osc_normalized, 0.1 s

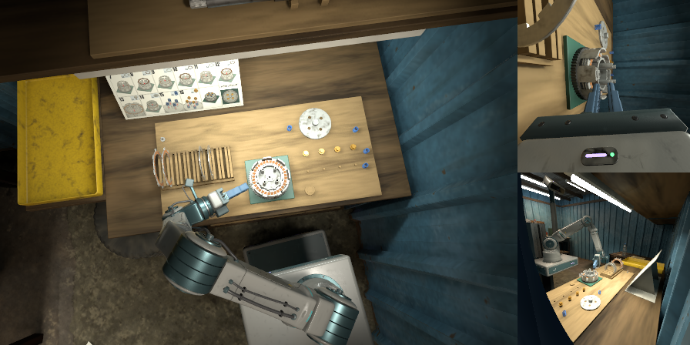R 440 133 100, 26 -93 -27, 5 -27 96, 12. Base. Camera 284 122 1128, 18 -5 -98, -23 -97 0

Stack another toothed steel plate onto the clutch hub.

[0.029, 0.023, 0.014, 0.109, 0.009, -0.032, 0.78, 0.000, 0.000, 0.000]
